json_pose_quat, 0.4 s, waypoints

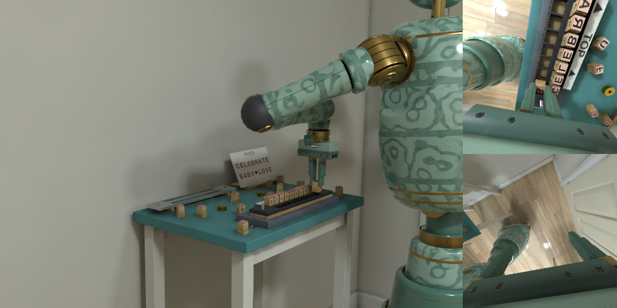R 339 -458 342, 0 0 -100, 0 -100 0, 110. L 315 168 77, 0 0 -100, 98 20 0, 17. Base. Camera -804 1380 438, 77 -61 -17, -62 -78 1
{"right": {"position": [0.339, -0.458, 0.342], "rotation": [0.001, 1.000, 0.002, 0.000], "gripper": 0.110}, "left": {"position": [0.315, 0.168, 0.077], "rotation": [0.000, -0.633, -0.774, -0.001], "gripper": 0.017}, "base": [0.000, 0.000, 0.000]}

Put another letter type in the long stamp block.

{"left": {"position": [0.315, 0.168, 0.072], "rotation": [-0.001, -0.636, -0.771, 0.000], "gripper": 0.000}}
